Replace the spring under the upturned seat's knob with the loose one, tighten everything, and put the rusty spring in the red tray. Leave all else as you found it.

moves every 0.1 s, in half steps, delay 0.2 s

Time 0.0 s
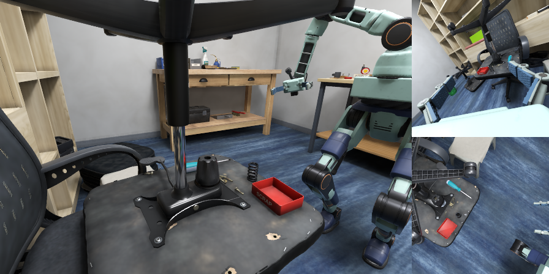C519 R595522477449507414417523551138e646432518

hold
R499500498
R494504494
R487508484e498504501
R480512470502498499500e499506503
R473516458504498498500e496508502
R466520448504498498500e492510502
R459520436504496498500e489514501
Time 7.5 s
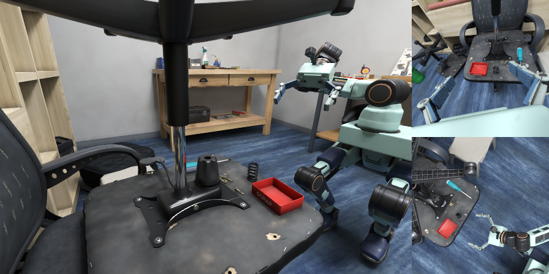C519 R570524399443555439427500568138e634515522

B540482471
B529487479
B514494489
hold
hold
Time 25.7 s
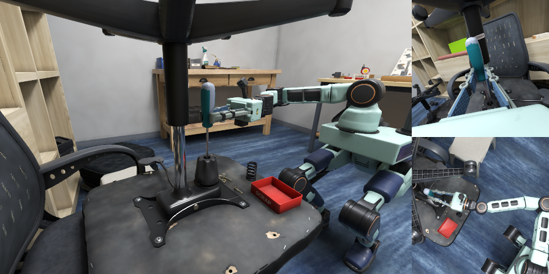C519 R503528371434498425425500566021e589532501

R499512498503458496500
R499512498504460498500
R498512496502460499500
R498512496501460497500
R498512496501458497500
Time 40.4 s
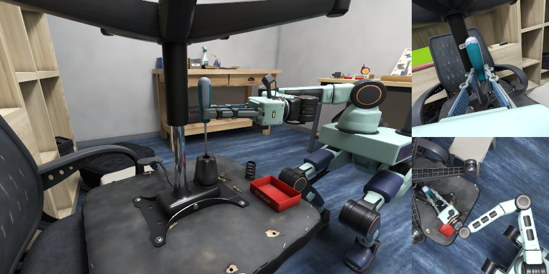C519 R503525369402500482482500598021e572529474

R498498496498538501500
R498498496500518500500
hold
hold
hold
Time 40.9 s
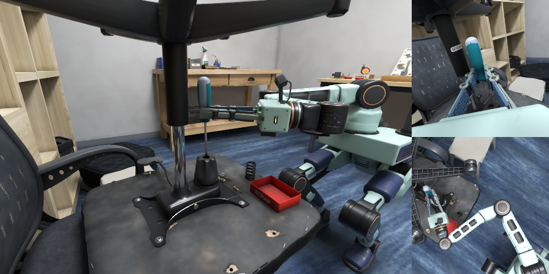C519 R503525369401500516516500599021e566529446

R504510500
R507520501e503518496
R501516502
R494508501500502500500
R497502499
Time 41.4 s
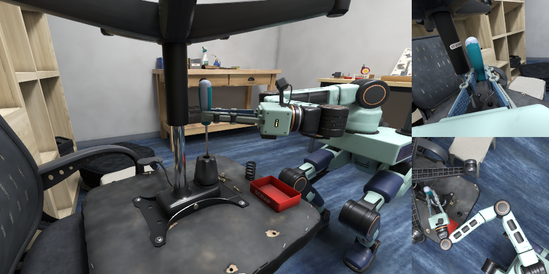C519 R504528369401500516516500599021e566531446

R504502495
R501502497
R495502498
R496504500
R501506502500498500500
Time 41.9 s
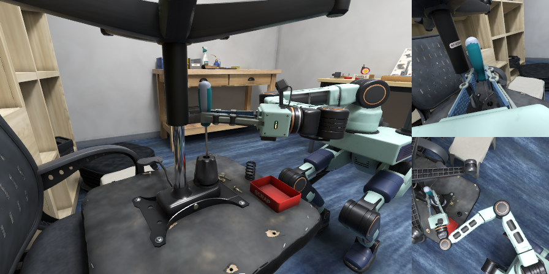C519 R503528369401500517517499599021e566531445

R503504501500488500500
R501504502500476500500
R502504504501464497500
R504504503501454497500
R504504503502448499500
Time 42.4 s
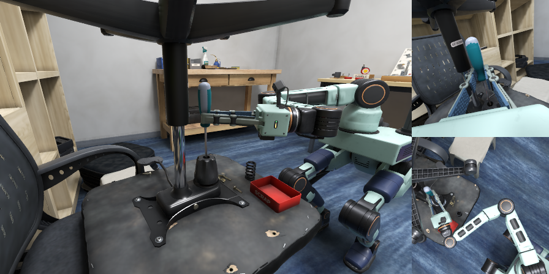C519 R503528369400499504504500600021e567532452

R504504503502448499500
R502506504501448497500
R502506504501448497500
R502506504501448497500
R499508503503448496500
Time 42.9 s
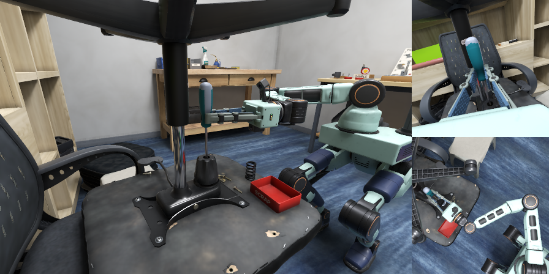C519 R503528370409499459459500591021e576530483

R498508501503448496500
R496508502501448497500
R496508502501448497500
R496508500502450499500
R496508500502450499500
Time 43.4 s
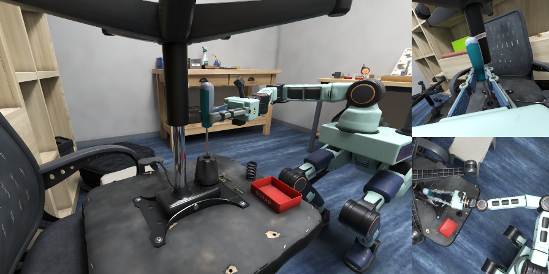C519 R503528370435499424424500565021e589527502

R494508501502450499500
R494508501500448500500
R496508500500450500500
R496508500500458500500
R497508499500468500500
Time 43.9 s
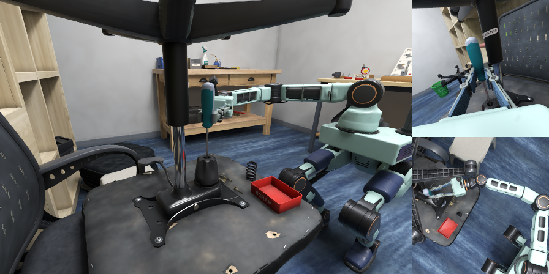C519 R502528371483500402402500517021e585527497

R497500499502482499500
R499494498503496501500
R500490500498516501500e520508533
R500490504496536500500e543518568
R503494505494550501500
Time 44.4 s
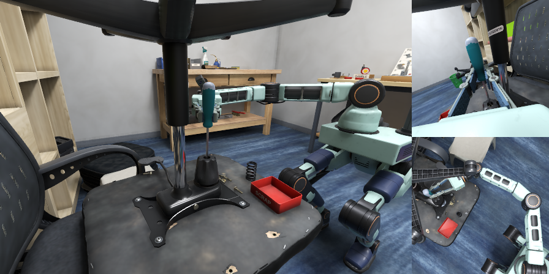C519 R501527371500500400400500500021e577525485

R506498503495556503500
R508498503495562503500
R508498503496564502500
R506496499498562501500
R505496497498564501500e477516469
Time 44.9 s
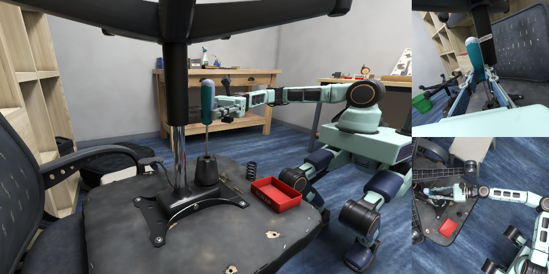C519 R503526372451496413413500549021e590531502

R502498495500562500500
R499498494500562500500
R496498493502564499500
R496496493501564497500
R496496493500558496500
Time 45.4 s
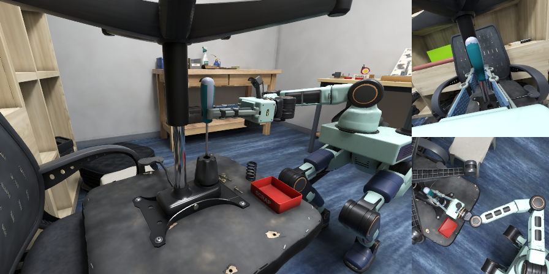C519 R504526371411496455455500589021e582535492

R495498491500552496500
R496498493501538497500
R498498496500518500500
R497498499500504500500
hold
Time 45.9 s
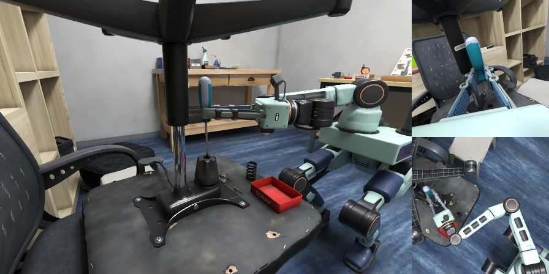C519 R503525369400500498498500600021e568535459

hold
hold
R504510498
R506520499
R500516500
R493504499
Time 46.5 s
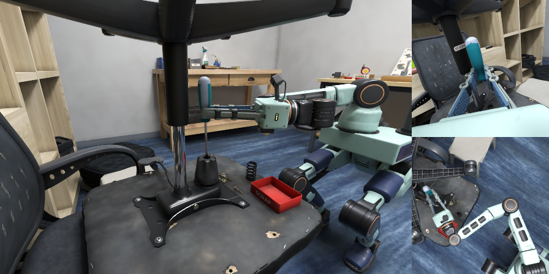C519 R503526369400500499499500600021e568535458

R499502498
R505502497
R501502497
R494502497499498498500
R496504500499488498500
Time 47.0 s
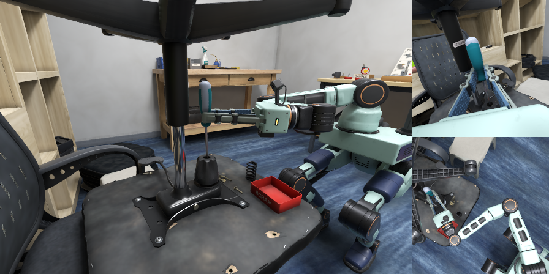C519 R504528369400499499499500600021e568536458

R502502504500478500500
R505502504501466502500
R504502503503456501500
R504502503502452499500
R504504503501452497500
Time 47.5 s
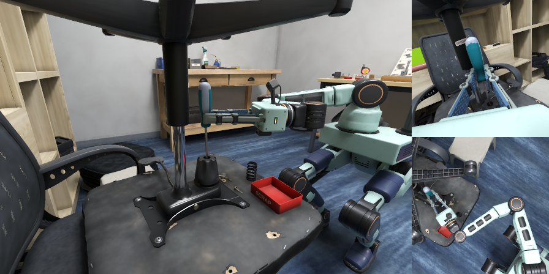C519 R503528369401499483483500599021e571536469

R502504504501452497500
R502504504501452497500
R499504503501452497500
R496506502503452496500
R496506502504452498500
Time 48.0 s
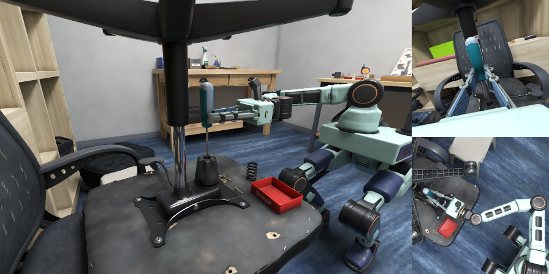C519 R504528370418499442442500582021e584534495

R496506500502452499500
R494506501501452497500
R496506500502452499500
R496506500502452499500
R495506498502454499500
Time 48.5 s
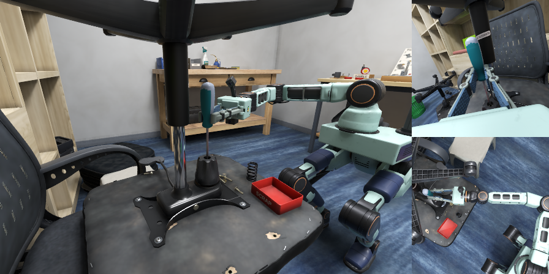C519 R503528370452500412412500548021e589527502

R495506498502460499500
R496506500500468500500
R497500499500482500500e483504473
R498494496502498499500
R499490498501518502500
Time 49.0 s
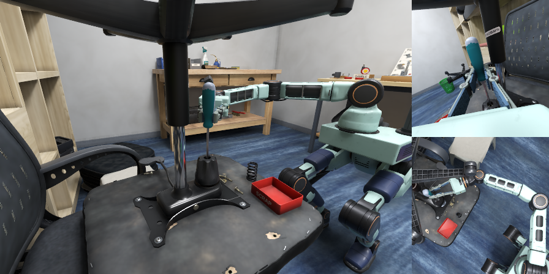C519 R502528371490499401401500510021e581523492

R500490500498536501500
R501494502498548501500
R502496499498556501500
R504496498498560501500
R504498498500562500500
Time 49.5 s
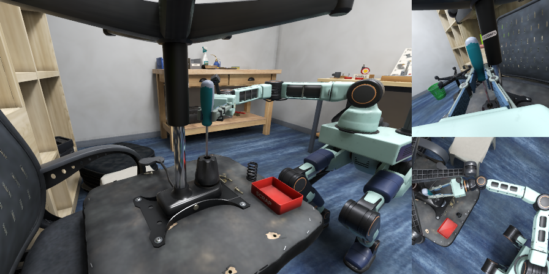C519 R502526370469500405405500531021e586524499

R504498498500564500500e482520478
R502498499499562503500
R501496497499564503500
R498494496500564500500
R499496494500566500500
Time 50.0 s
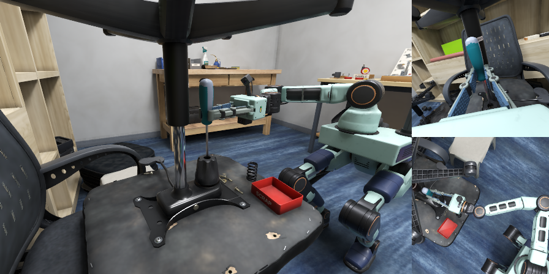C519 R503526370421499439439500579021e585530497

R498496496498564501500
R499498494498558501500
R499498494500552500500
R500498496500538500500
R500496496498518501500
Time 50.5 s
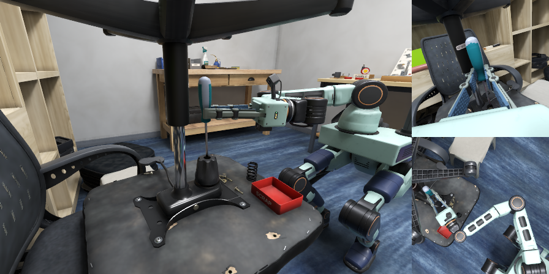C519 R503525369400500492492500600021e569532463

R499498498
R499498498500500500500
hold
hold
R503512501500498500500
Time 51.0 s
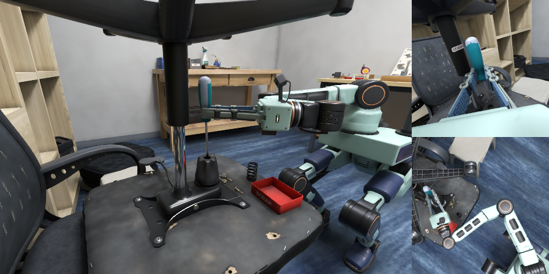C519 R503525369400500510510500600021e566532450

R504520500500496500500
R499514498
R495504498
R499502498
R505502497
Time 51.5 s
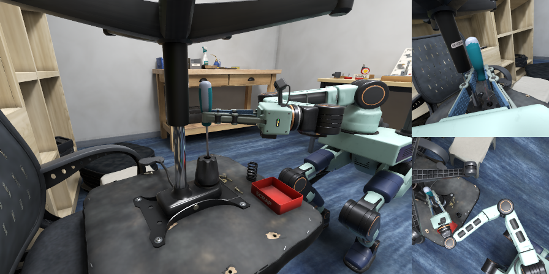C519 R504528369400500508508500600021e567533451

R503502496
R495502498502498499500
R496500500500490500500
R500500504498478501500
R502502504500464500500
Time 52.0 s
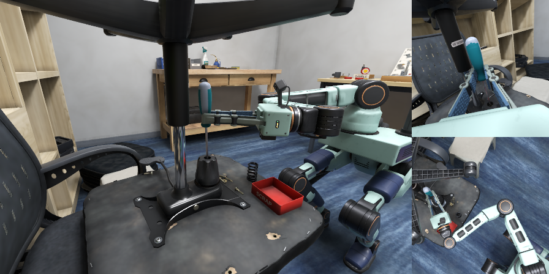C519 R503528368400500507507499600021e567533451

R502502504501456502500
R505502504503454501500
R502502504502454499500
R502504504504454498500
R502504504504454500500
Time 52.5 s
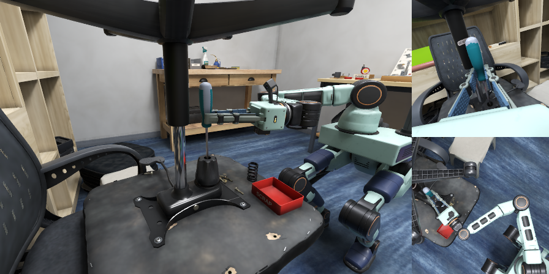C519 R504528369404499474474501596021e573533476

R500504504504452498500
R497504504503450496500
R495506503503450496500
R495506503502452499500
R494506501502454499500
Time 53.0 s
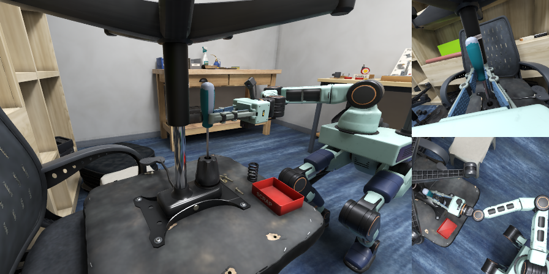C519 R504528370424499435435500576021e586530499

R493506499501452497500
R493506499502452499500
R494506501502452499500
R493506499502454499500
R493506499502456499500
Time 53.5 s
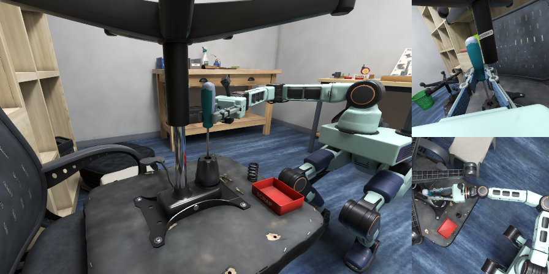C519 R503528370462500408408500538021e588526501

R493506499502460499500
R495504498500468500500
R496500497500482500500
R496494497501498502500
R497490499500518500500e520504534
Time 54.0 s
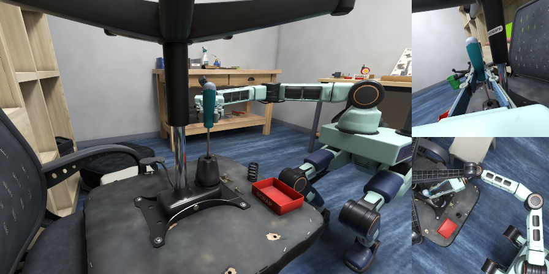C519 R502528370500500400400500500021e577524486

R498490501498536501500
R501494502496548502500
R504498500496558502500
R507498501496562502500
R507498501498564501500
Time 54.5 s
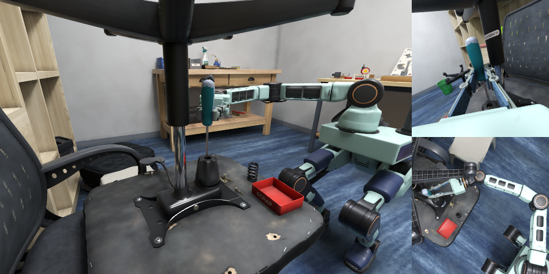C519 R502526370479499402402500521021e584525496

R504498500498564501500
R503498496498562501500e476522467
R502496495498564501500
R502496495500564500500
R498496496502562499500
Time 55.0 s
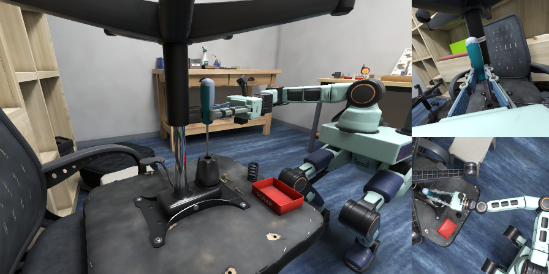C519 R503526370428497431431500572021e588531500

R497498495501562497500
R496498493499558498500
R496496493500552500500
R497496495500538500500
R498498496500520500500
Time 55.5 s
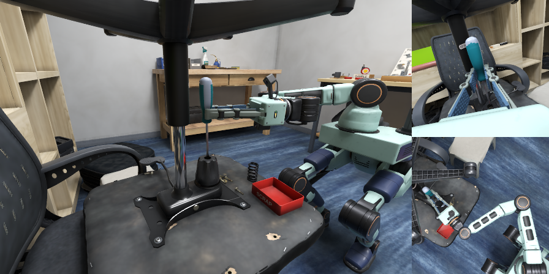C519 R504525369402499481481500598021e571533470

hold
hold
hold
hold
R504510500500496500500
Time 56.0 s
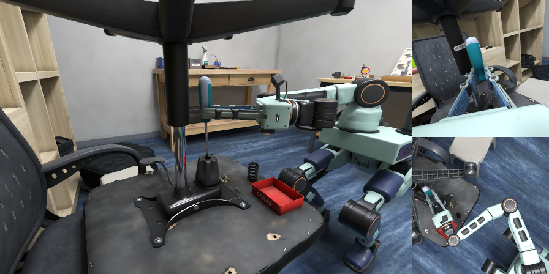C519 R503525369400500499499500600021e568533457

R507518501500494500500
R502514499
R495506498
R499502498
R504502500
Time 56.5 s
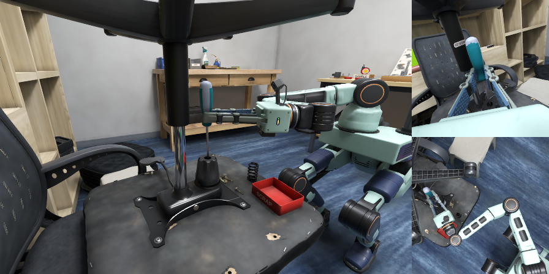C519 R504528368400500497497500600021e568534459

R501502497
R494502497500498500500
R495504498499490498500
R502502504500478500500
R505502504498464501500
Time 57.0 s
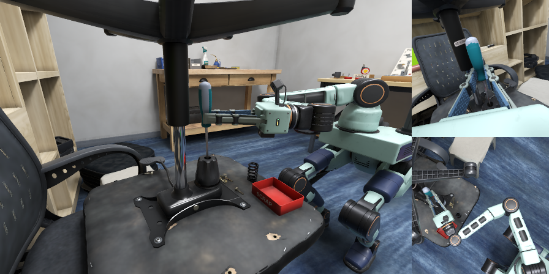C519 R504528368400500495495499600021e568534459

R503502505500458500500
R502502504502454499500
R503502505504452500500
R501504506502452499500
R498504505502454499500
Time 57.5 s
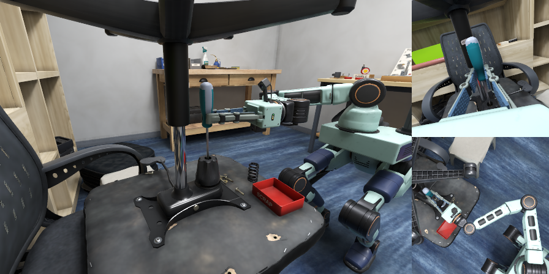C519 R504528369407499464464501593021e576534482

R497504504504452498500
R495504503504452498500
R495506503502452499500
R495506503502452499500
R494506501502454499500
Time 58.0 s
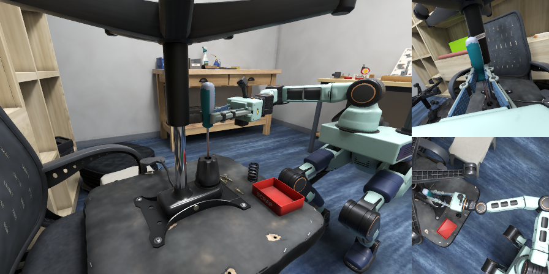C519 R504528370435499424424500565021e589529501

R494506501502454499500
R494506501502454499500
R494506501502454499500
R495506498502460499500
R495504498503470501500
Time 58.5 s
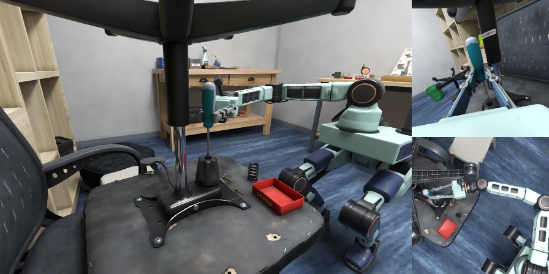C519 R503528370475499403403500525021e587526499

R497500499503482501500
R497494499502498499500
R499490498500518500500
R503490496498536501500
R504494498498550501500
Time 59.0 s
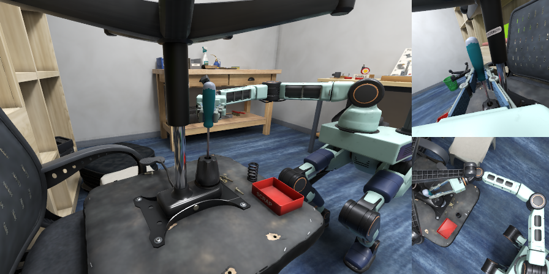C519 R502527370491500400400500509021e580524490

R504496500498556501500
R504496500496560502500
R504498498496562502500e507532505
R504498498498562501500
R504496498501562502500e462522450
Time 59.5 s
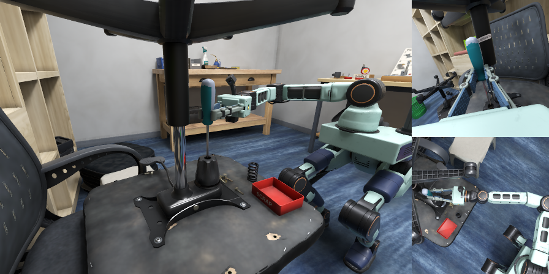C519 R503526370444498417417500556021e590527502

R503496496501564502500
R500498496500566500500
R497496495499566498500
R497496495499564498500
R497498495500560500500
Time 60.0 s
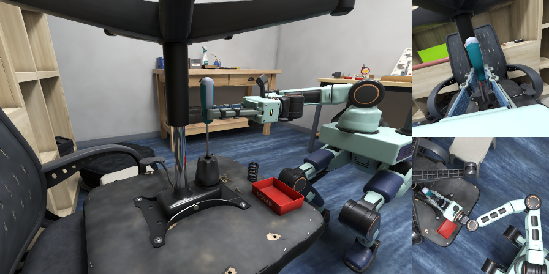C519 R504525369407499463463500593021e579533487

R497498495500552500500
R499498494500538500500
R500498496500518500500
R499498498
hold
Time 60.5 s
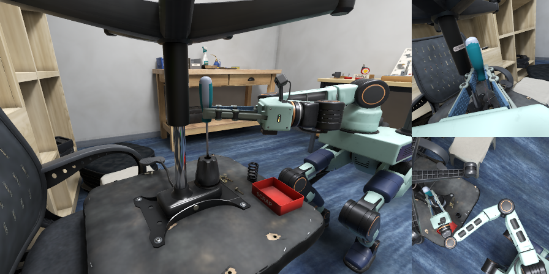C519 R504525368400500507507500600021e567533452

hold
R503512501500496500500
R504520503500494500500
R499516503500494500500
R494504501500498500500
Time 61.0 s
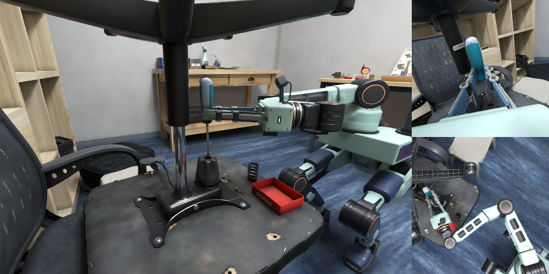C519 R504527368400500506506500600021e567534451

R499502498
R505502497
R501502497
R494502497500498500500
R496504500500490500500
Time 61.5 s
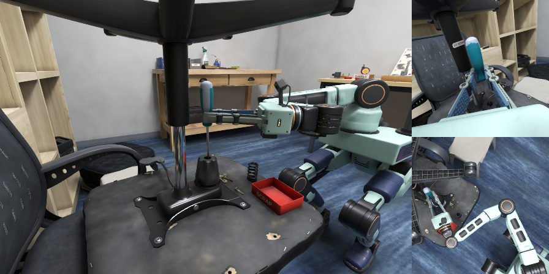C519 R505528368400499505505500600021e567535453

R502506504499478498500
R502504504500464500500
R503502505500456500500
R501502506501452497500
R502502504502452499500
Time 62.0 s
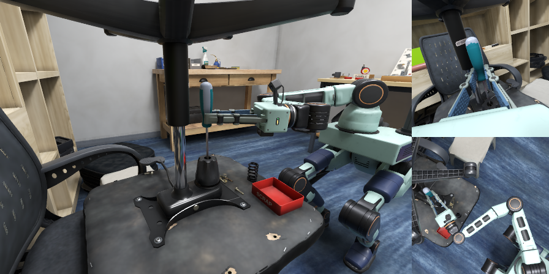C519 R504528369401499485485500599021e569535464

R502504504502452499500
R500504504502452499500
R498504505503452496500
R497504504503452496500
R496506502501450497500
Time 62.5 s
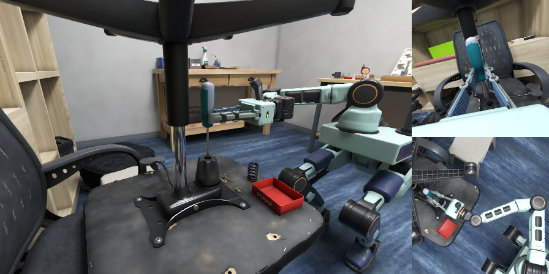C519 R504528370417499444444500583021e583533493

R495506503501452497500
R495506503502454499500
R494506501502452499500
R494506501502452499500
R494506501502454499500
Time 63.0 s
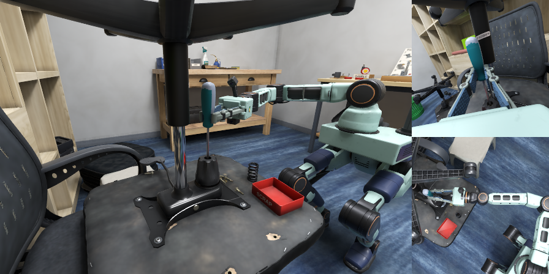C519 R503528370450499413413499550021e590528503

R494506501502462499500
R496506500502468499500
R497500499502482499500
R497494499502496499500
R499490498500518500500
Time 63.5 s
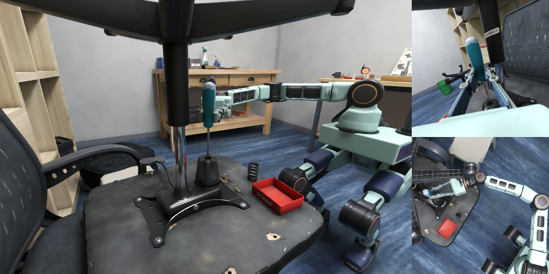C519 R502528371485499401401500515021e583525495

R501490497499536503500
R503492496499548503500
R505496497498556501500
R506496499498560501500e514524513
R504496500498562501500
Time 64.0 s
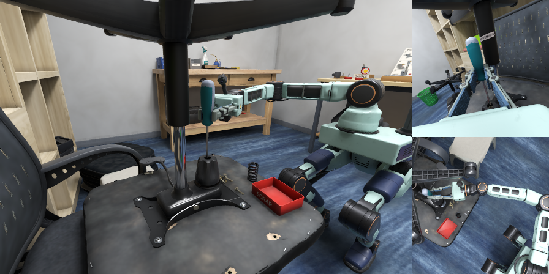C519 R503526370458500409409500542021e588524501

R502496499498562501500e469518458
R501498497498562501500
R500498496500564500500
R500498496500566500500
R499496494500566500500
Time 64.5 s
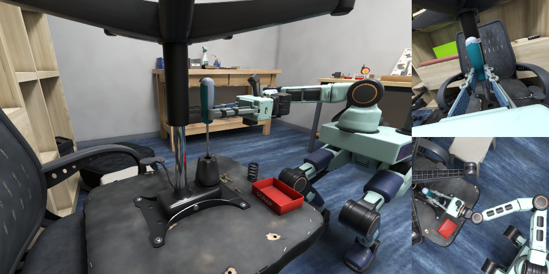C519 R504525370414499448448500586021e584530495

R499496494500564500500
R499496494500558500500
R499498494500550500500
R499498494500538500500
R498498496498520501500
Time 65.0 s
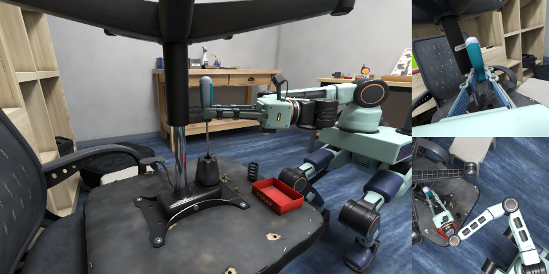C519 R504525369400500503503500600021e568531458

hold
hold
R503510501502496499500
R504520500502494499500
R498514501
